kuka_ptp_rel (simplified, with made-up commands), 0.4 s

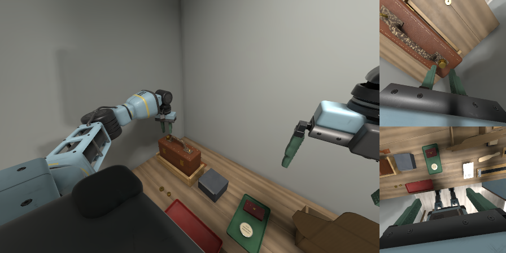R joints 126 20 -81 98 -63 103 -96, 360 -44 469, 0 0 -100, 0 -100 0, 110. L joints 94 60 -79 59 84 -93 -154, 513 559 244, 0 0 -100, -45 89 0, 32. Torso joints 508. Base. Camera 96 56 657, 67 53 -51, 62 -78 0

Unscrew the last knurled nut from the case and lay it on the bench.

R: PTP_REL {A1 0.01, A2 0.04, A3 0.01, A4 0.06, A5 0.01, A6 -0.01, A7 0.02}
L: PTP_REL {A1 -3.47, A2 -0.10, A3 0.06, A4 0.03, A5 0.00, A6 3.50, A7 -3.75}
L: GRIP(26.1)
